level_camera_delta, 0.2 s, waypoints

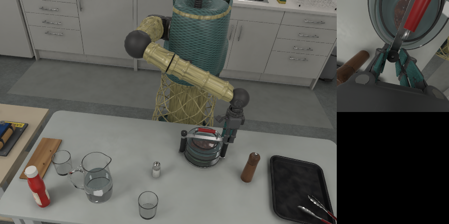R 350 923 926, 0 100 0, 3 0 100, 27. Base. Camera 1071, 5 65 76, 100 -7 0

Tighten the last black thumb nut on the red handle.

R500501500500505500473 B500500500
